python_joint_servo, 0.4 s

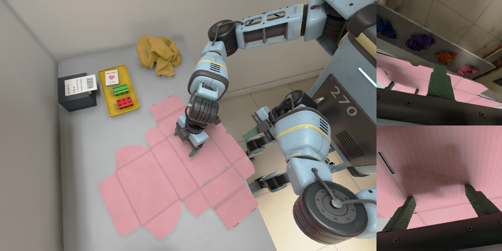R joints 81 35 -70 99 52 -82 45, 539 -153 17, 27 7 -96, -26 97 0, 90. L joints 101 -13 -112 112 46 -98 143, 303 -98 30, 52 -1 -85, -19 97 -12, 0. Torso joints 430. Base. Camera 629 43 646, -18 -38 -91, -94 34 5
right.servo_j([1.407, 0.605, -1.230, 1.733, 0.909, -1.429, 0.781])
right.gripper.move(0.090)
left.servo_j([1.756, -0.220, -1.947, 1.963, 0.808, -1.718, 2.497])
left.gripper.move(0.000)
torso.move(0.430)
base.move(0.000, 0.000, 0.000)

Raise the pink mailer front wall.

right.servo_j([1.396, 0.602, -1.235, 1.724, 0.916, -1.424, 0.778])
left.servo_j([1.738, -0.171, -2.019, 1.885, 0.743, -1.595, 2.441])
